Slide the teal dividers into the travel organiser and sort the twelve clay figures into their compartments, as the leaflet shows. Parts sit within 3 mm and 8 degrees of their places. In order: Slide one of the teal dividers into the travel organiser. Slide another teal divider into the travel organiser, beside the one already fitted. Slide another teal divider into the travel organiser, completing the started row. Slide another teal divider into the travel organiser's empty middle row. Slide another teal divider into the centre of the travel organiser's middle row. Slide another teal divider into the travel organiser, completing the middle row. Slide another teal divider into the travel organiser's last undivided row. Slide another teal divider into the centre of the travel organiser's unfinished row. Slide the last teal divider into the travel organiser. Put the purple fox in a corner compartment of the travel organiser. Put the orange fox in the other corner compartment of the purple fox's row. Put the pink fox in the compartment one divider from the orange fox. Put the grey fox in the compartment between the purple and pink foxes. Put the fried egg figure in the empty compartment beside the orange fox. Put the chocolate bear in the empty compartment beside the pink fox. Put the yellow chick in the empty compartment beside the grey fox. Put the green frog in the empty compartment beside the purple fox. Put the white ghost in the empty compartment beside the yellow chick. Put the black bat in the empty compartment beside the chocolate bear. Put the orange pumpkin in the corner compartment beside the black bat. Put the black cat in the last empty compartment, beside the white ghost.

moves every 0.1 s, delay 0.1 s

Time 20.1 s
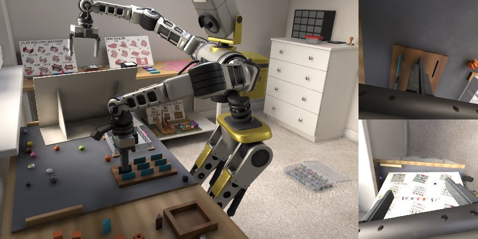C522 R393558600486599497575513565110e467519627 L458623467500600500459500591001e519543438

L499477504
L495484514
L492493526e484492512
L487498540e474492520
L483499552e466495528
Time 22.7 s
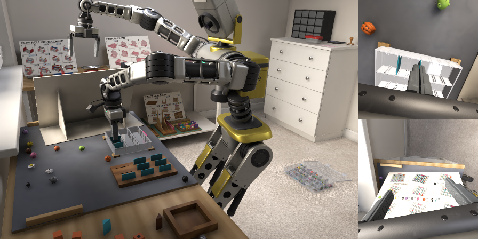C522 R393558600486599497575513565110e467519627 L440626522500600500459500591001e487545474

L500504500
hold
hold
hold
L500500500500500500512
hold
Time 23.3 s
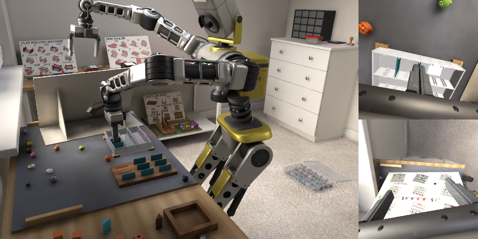C522 R393558600486599497575513565110e467519627 L440627522500600500459500591001e487546474

hold
hold
L500496500
L500488500
L501483497
L503484492
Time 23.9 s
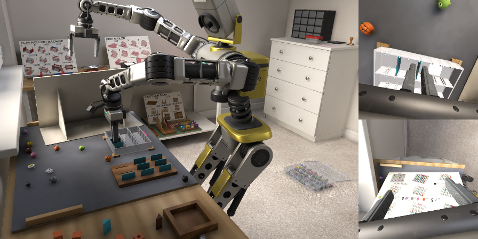C522 R393558600486599497575513565110e467519627 L440623521500600500459500591013e488543473

L507489479500500500511
L512495464e517491470
L516499451e522494463
L518500445e528496459
L519500443e532497460
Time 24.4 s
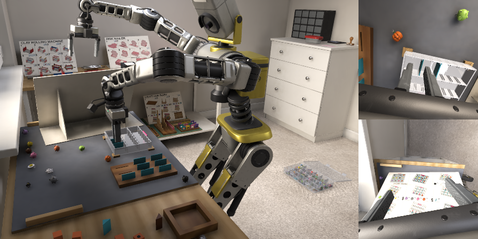C522 R393558600486599497575513565110e467519627 L446619503499600500459500591024e499540456

L519500443e534500463
L519500443e536502466
L520500443500500499500e536504470
L519500445e536504474
L517501451e532504480
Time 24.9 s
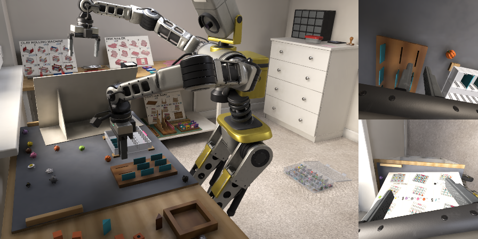C522 R393558600486599497575513565110e467519627 L457619472500600501459499591024e520541438

L512502463e523504487
L507504478
L503505490
hold
hold
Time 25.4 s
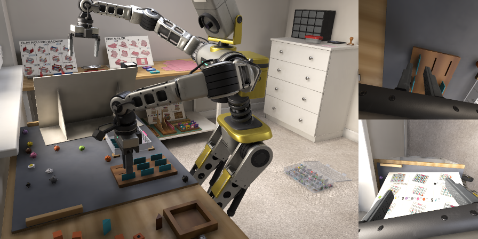C522 R393558600486599497575513565110e467519627 L462621457500600500459500591024e526543434

hold
L500505501
L500511501
L500513501e498510499
L500511500e500511498
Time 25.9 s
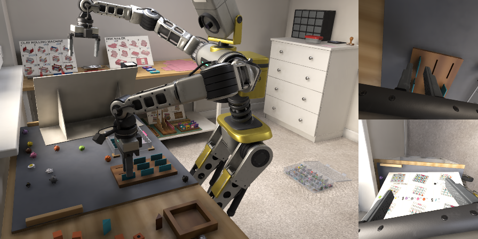C522 R393558600486599497575513565110e467519627 L462625458500600500459500591024e526545434

L500506499
L500502500500500500476
hold
hold
hold
